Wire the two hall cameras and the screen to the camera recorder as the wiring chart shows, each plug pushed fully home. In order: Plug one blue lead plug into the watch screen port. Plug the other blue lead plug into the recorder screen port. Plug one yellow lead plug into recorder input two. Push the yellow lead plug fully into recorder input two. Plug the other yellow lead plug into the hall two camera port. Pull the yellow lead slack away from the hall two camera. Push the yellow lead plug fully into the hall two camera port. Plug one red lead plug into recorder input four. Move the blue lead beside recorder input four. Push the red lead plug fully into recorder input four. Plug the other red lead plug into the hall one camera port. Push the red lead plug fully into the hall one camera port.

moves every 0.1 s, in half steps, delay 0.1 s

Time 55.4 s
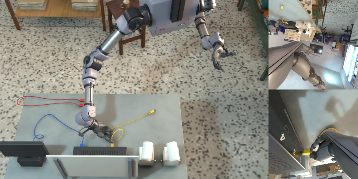C554 R465886438579514440515590540000t514543624i522561627m505543574r489540566l473537559e438818530 L633816530539451423564454562096t515512623i526395624m505394625r484394622l460398603e605822659

R499490473
R500490470t502502499i499488497m500500499r500500499
Rt503507496i499482494m500500497r500500497l500500498
Rt503511495i498477492
Rm500500497r500500497l500500497
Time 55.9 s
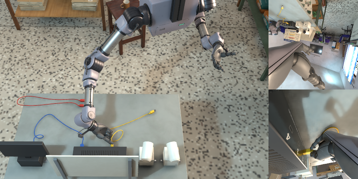C554 R465886436579515440514590541000t513546624i522565627m505543573r489540565l473537559e439819527 L633816531539451422564454562096t515512623i526395624m505394625r484394622l460398603e605822659

Rt503509496m500500497r500500497
Rm500500497l500500498
R502496483t503501499i499485495m500500499r500500499l500500499
R500500488t502487502i500496498m500500503r500500503l500500502
R501504493t502479502i501504499m500500505r500500505l500500504
R502506495t502478502i501506499
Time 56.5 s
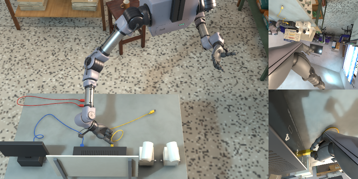C554 R465886436579515440515590541000t513545623i522562626m505543570r489540562l473537556e439819527 L633816531539451423564454562096t515512623i526395624m505394625r484394622l460398603e605822659

R501504497t502482501i501506500
R499502507t500493500
R495502519t500499500i500501500
R491500525t500502500i500499500
R483500528
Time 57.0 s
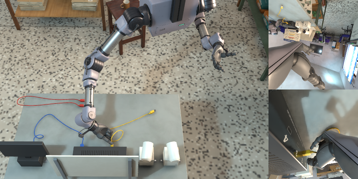C554 R465887437579514440515591540018t515523624i522569626m505543574r489540566l473537560e438819529 L633816530539450423564455562096t515512623i526395624m505394625r484394622l460398603e605822659

R475498525
R463498523
R455492523
R451474527
R456454532498498501500
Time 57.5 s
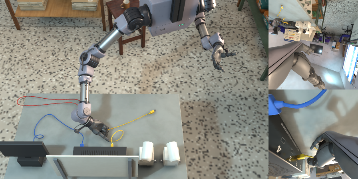C554 R459887443578514439515591540015t515525624i522568626m505543574r489540566l473537560e432814533 L633816530539450423564454562096t515512623i526395624m505394625r484394622l460398603e605822659

R475442532493492504500
R502444533488484507500
R538470531477468513500
R564494529466454517500
R576506526458448519500
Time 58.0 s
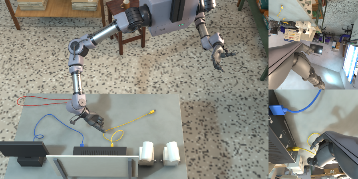C554 R455875452584513448505595532015t515525624i522568626m505543574r489540566l473537560e420795537 L633816530539450423564455562096t515512623i526395624m505394625r484394622l460398603e605822659

R575508527456448520500
R570510527456450520500
R571508529455450518500
R573508528455450518500
R571508529455452518500
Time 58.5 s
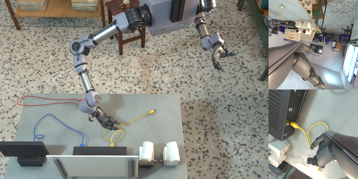C554 R475877461598517486482598489015t515525624i522568626m505543574r489540566l473537560e421801541 L633816530539450423564455562096t515512623i526395624m505394625r484394622l460398603e605822659

R571508534452452517500
R569508537451452516500
R570508539451452516500
R569508542451454516500
R570508548450456517500
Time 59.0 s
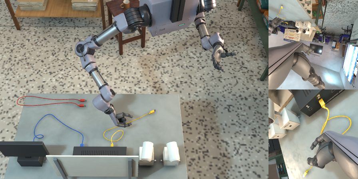C554 R493880471592534519483579441015t515525624i522568626m505543574r489540566l473537560e426812550 L633816530539450423564455562096t515512623i526395624m505394625r484394622l460398603e605822659

R568508552448456518500
R566508553449458519500
R563510552449460519500
R558512550453462519500
R549514546460468518500
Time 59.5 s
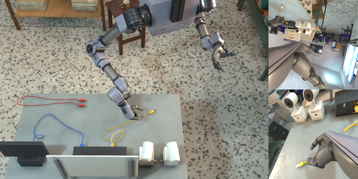C554 R510883485573561530503541409015t515525624i522568626m505543574r489540566l473537560e440827567 L633816530540450423564455562096t515512623i526395624m505394625r484394622l460398603e605822659

R538516539468474516500
R529516532475480512500
R522512522483486510500
R515508515490490506500
R507504508495496503500
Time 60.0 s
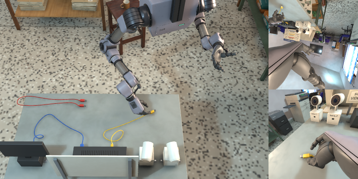C554 R519887494558578525520517404015t515525624i522568626m505543574r489540566l473537560e457836582 L633816530539450423564455562096t515512623i526395624m505394625r484394622l460398603e605822659

R501500502498498501500
hold
R500500500
hold
hold
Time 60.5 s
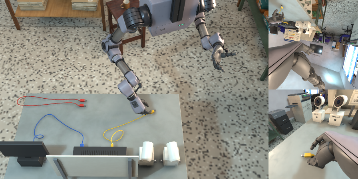C554 R520887495556579525522515404015t515525624i522568626m505543574r489540566l473537560e459836583 L633816530539450423564455562096t515512623i526395624m505394625r484394622l460398603e605822659

hold
R498502501
hold
hold
hold
R515514494500494500500
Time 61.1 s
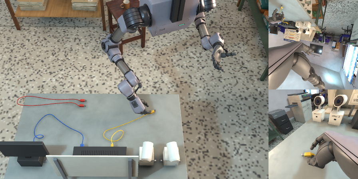C554 R519888495556579525522515404015t515525624i522568626m505543574r489540566l473537560e459836583 L633816530539450423564455562096t515512623i526395624m505394625r484394622l460398603e605822659

R529530491500490500500
R528532493500492500500
R515526498
R503520501
R498518501
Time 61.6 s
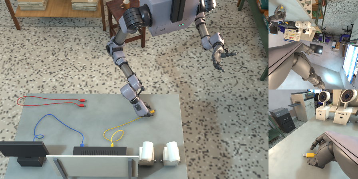C554 R524894494555579528527515405015t515525624i522568626m505543574r489540566l473537560e467840581 L633816530539450423564455562096t515512623i526395624m505394625r484394622l460398603e605822659

R500512500
R500506500
R500502500
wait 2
R500500500t500503500i500497500
R501498502t500505500i500495500
hold
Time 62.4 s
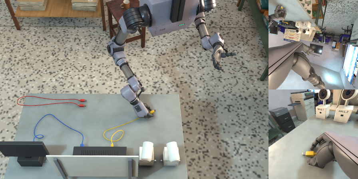C554 R524896494555579528527515405015t515526624i522567626m505543574r489540566l473537560e468841581 L633816530539450423564455562096t515512623i526395624m505394625r484394622l460398603e605822659

Rt500504500i500495500
Rt500504500i500495500
Rt500504500i500495500
Rt499504500i499495500
Rt499500500i500498500
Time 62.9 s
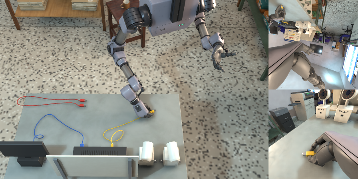C554 R524896494555579528527515405004t516532624i522559626m505543574r489540566l473537560e468841581 L633816530539450423564455562096t515512623i526395624m505394625r484394622l460398603e605822659

R500496500t500509497i499491496m500500499r500500499l500500499
R500492500t502519493i498482491m500500497r500500497l500500497
R500484500t504526489i498477488
R500476500m500500497r500500497
R500468500m500500497r500500497l500500498
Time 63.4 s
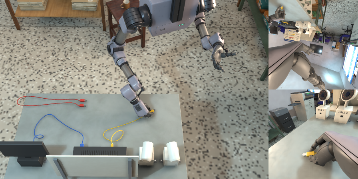C554 R524895494555579528527515405001t513534624i521556625m505543572r489540564l473537558e467840581 L633816530539450423564455562096t515512623i526395624m505394625r484394622l460398603e605822659

R500462500t506523491i498477489m500500497l500500498
R500466500t507522491m500500497r500500497l500500498
R500474500m500500497r500501497l500500498
R502484499
R502492499t507523491m500500497r500501498l500501498
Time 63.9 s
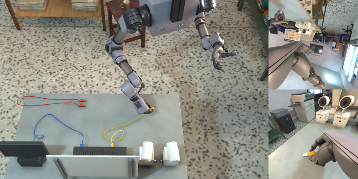C554 R524886494555579528527515405000t512535623i521556625m505543567r489540559l473537554e465839581 L633816530539450423564455562096t515512623i526395624m505394625r484394622l460398603e605822659

R500496500
Rt508523491m500501498r500501498l500501498
hold
hold
Rm500501499r500501499l500501499
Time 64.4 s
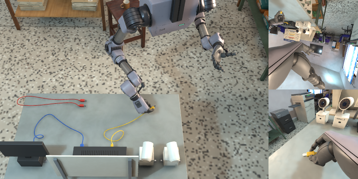C554 R524885494555579528527515405000t513535624i521557625m505544564r488542556l473538552e464839581 L633816530539450423564455562096t515512623i526395624m505394625r484394622l460398603e605822659

hold
R501498497
hold
hold
hold
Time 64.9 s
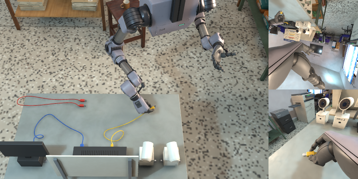C554 R524885494555579528527515405001t514535624i521557625m505545563r488543555l472539551e464839581 L633816530539450423564455562096t515512623i526395624m505394625r484394622l460398603e605822659

R498500492505506497500
R496498481514514492500
R493496472522522490500
R492494465530526488500
R493494458535530485500
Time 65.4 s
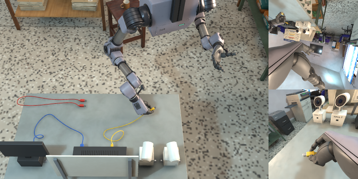C554 R524884491561574530519522404001t514535624i521557625m505545563r488543555l472539551e462839577 L633816530539450423564455562096t515512623i526395624m505394625r484394622l460398603e605822659

R492494456537532484500
R491492455537534484500t508523491i498476488l500501500
R491492455539536483500
R491490455540536482500
R489490456540534485500
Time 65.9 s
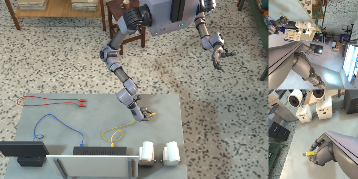C554 R523882479580553530498552415001t515535624i521557625m505545563r488543555l472540551e457839564 L633816530539450423564455562096t515512623i526395624m505394625r484394622l460398603e605822659

R489492456540534485500
R490492457540534485500
R491492459539534483500
R489494460539534483500
R490496462540536485500
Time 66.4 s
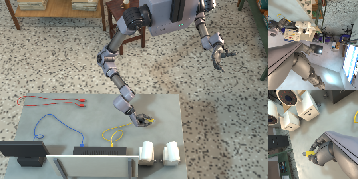C554 R521878467594530518485581443001t516535624i521557625m505545563r488543555l472540551e453837553 L633816530539450423564455562096t515512623i526395624m505394625r484394622l460398603e605822659

R490498462540536485500
R491500464540534485500
R491502464540534485500
R489506465540534485500
R489508465539536483500
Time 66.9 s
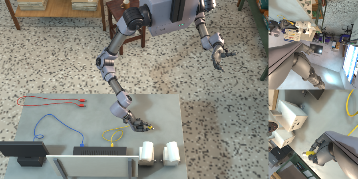C554 R518877457599513494486597481001t516535624i521557625m505545563r488543555l472540551e453836545 L633816530539450423564455562096t515512623i526395624m505394625r484394622l460398603e605822659

R490512466537534484500
R490516466539534483500
R491520468539534483500
R491524468540536485500
R493524472535532485500
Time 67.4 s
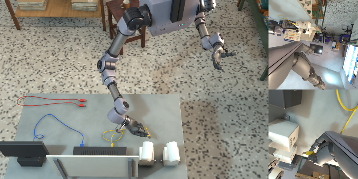C554 R515881446594505466502598519001t516535624i521557625m505545563r488543555l472540551e456836539 L633816530539450423564455562096t515512623i526395624m505394625r484394622l460398603e605822659

R494524476532528487500
R494522481524520489500t502524490
R497518486518516492500
R497512490513512495500
R497508495510508497500
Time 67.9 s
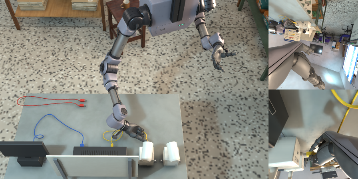C554 R513887440584506447520589541001t513535623i521557625m505545563r488543555l472540551e460836534 L633816530539450423564455562096t515512623i526395624m505394625r484394622l460398603e605822659

R498504497
hold
hold
hold
R499502498503504498500
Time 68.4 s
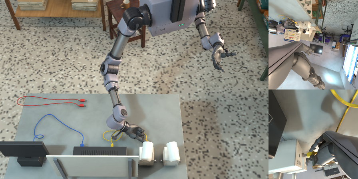C554 R513888439583507444522587544000t511536623i521556625m505545563r488543555l472540551e460836534 L633816530539450423564455562096t515512623i526395624m505394625r484394622l460398603e605822659

R500502496505508497500
R501502493505510497500
R499502494505510497500
R499502494503508496500
R499500494
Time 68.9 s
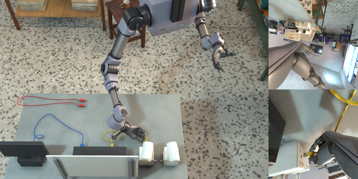C554 R513888437579507439528584546000t511536623i521556625m505545563r488543555l472540551e461837534 L633816530539450423564455562096t515512623i526395624m505394625r484394622l460398603e605822659

R501500493500500500500
R501500490
R501498490
R500498491
R500498491
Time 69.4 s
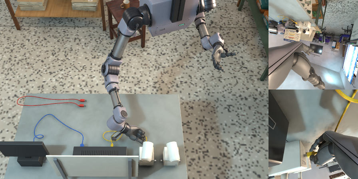C554 R513888435578507438528584546000t511536623i521556625m505545563r488543555l472540551e462837532 L633816530539450423564455562096t515512623i526395624m505394625r484394622l460398603e605822659

R500496488
R501494486
R500494484
R502494483
R501494486
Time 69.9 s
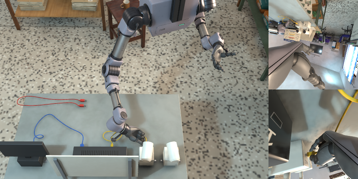C554 R512888433578508439528584546000t511536623i521557625m505545563r488543555l472540551e463836530 L633816530539450423564454562096t515512623i526395624m505394625r484394622l460398603e605822659

hold
hold
hold
R501494493t506520493i498478490m500500501r500500501
R499494498t505509497i499490495m500499505r500498505l500499504
R502496503497500502500t504496501i500503500m500498508r500497507l501498507
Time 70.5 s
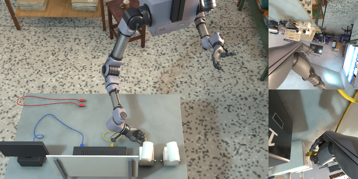C554 R512888433578508438528584546000t511537623i521557625m505545563r488543556l472540551e463836530 L633816530539450423564454562096t515512623i526395624m505394625r484394622l460398603e605822659

R505496509495500507500t504492501i501507500m500500506r500499505l500499506
R507498521492498514500t504491501i501507500m500500506r500499507l500499505
R507500533491496517500t502493501i500506500m500500505r500500507l500499503
R506498531490498515500t500498500i500503500
R503492521492498511500i500500501r500500501
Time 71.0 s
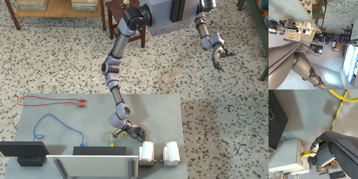C554 R513887437579511439520588542012t515528624i522565625m505544573r489540566l473538559e461838536 L633816530539450423564455562096t515512623i526395624m505394625r484394622l460398603e605822659

R501492511495500507500
Ri500498500r500500498
R501502502500500500500
hold
hold
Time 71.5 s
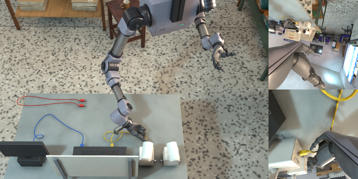C554 R514887440578513439514591539011t515528624i522564626m505543575r489540566l473537560e461838540 L633816530539450423564455562096t515512623i526395624m505394625r484394622l460398603e605822659

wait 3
Rm500500499
Rt500501500i500497500
Rt500503500i499495500
R499500503
Rt500503501i499495500m500500501
R498500501t500503501i499495500
Rt500503501i499494500
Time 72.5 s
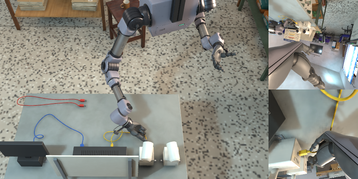C554 R514887440578513439515591539006t515531624i522560626m505543574r489540566l473537560e461838540 L633816530539450423564455562096t515512623i526395624m505394625r484394622l460398603e605822659

R499498498t500506500i500499500
R499498494t500506499i500501499
R500496488t500507499
R501494486t500505500
R502492483t500504500
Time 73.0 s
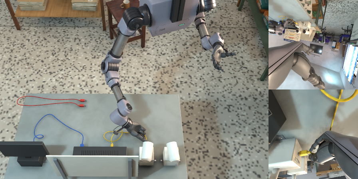C554 R514886440578513439515591539000t515538624i521559626m505543575r489540566l473537560e461838539 L633816530539450423564455562096t515512623i526395624m505394625r484394622l460398603e605822659

R501490481t500504500
R501490481t500505500i500499500
R501492477t501503499i500495499m500500499
R502490471t501506498i499490497m500500497r500500498l500500498
R502490471t501506497i499487496r500500497
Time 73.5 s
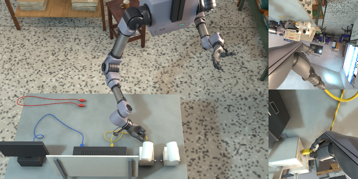C554 R514885437578514440514591540000t514544624i522563627m505544575r489540566l473537560e462838536 L633816531539451422564454562096t515512623i526395624m505394625r484394622l460398603e605822659

R502490471m500500497l500500497
R502490474m500500497r500500497
Rt502504499m500500497l500501498
Rt502505499i499485496m500500497r500500497l500501498
Rt502506498i499484495m500500497
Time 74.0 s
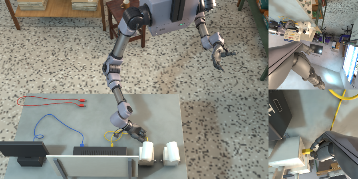C554 R514885436579514440515590541000t514547623i522563627m505544570r489540562l473538556e463838534 L633816531539451422564454562096t515512623i526395624m505394625r484394622l460398603e605822659

R498490480t502505498i499485495
R498496485t501495500i499491497m500500501r500500501l500500501
R499502489t501483502i500500499m500500505r500500504l500499503
R499504494t501478502i500504499m500500506r500500506l500499504
R498506497t501479501i500506499m500500506
